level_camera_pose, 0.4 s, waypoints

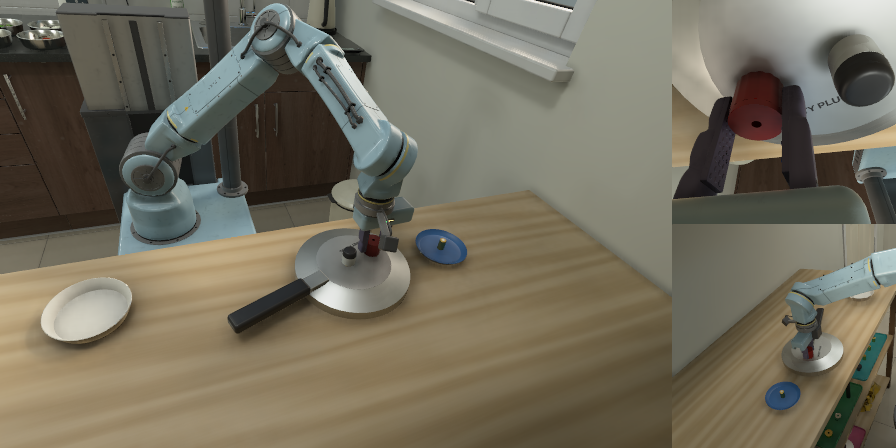R 103 457 512, -1 100 -1, -91 -1 -40, 32. Camera 509, 6 63 78, 99 -10 0
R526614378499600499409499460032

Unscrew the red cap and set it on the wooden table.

R526614378499600499414499448000
